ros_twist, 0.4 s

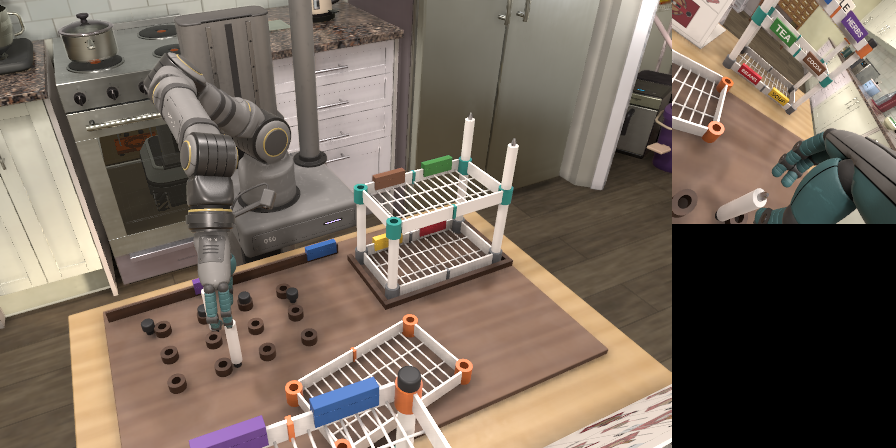R 557 -225 127, 0 -1 -100, 91 -42 0, 31, tips 13 17 104, 20 61 106, 5 61 105. Base. Camera 1136 -308 663, -75 33 -57, 43 90 -3

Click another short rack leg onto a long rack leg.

twist: {linear: {x: 0.000, y: 0.002, z: -0.068}, angular: {x: 0.01, y: -0.01, z: 0.01}}
gripper: {position: 0.018}
thumb: {thumb_x: 0.000, thumb_y: 0.010, thumb_z: 0.000}
index: {index_x: 0.000, index_y: -0.019, index_z: -0.002}
middle: {middle_x: 0.000, middle_y: -0.017, middle_z: 0.000}
cmd_vel: {linear: {x: 0.000, y: 0.000}, angular: {z: 0.000}}
